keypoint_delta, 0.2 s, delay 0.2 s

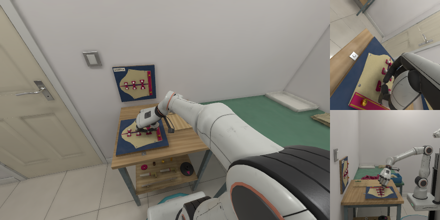R -104 511 472, -3 94 35, -100 0 -8, 0, tips 24 52 155, 26 79 157, 9 64 89, -15 60 79, -32 59 72. Base. Head -14 37. Camera 553, 0 60 80, 100 0 0

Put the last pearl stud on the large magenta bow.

R501502502504500499495499498t502512494i502489494m500499500r500500500l501500501 B500500500
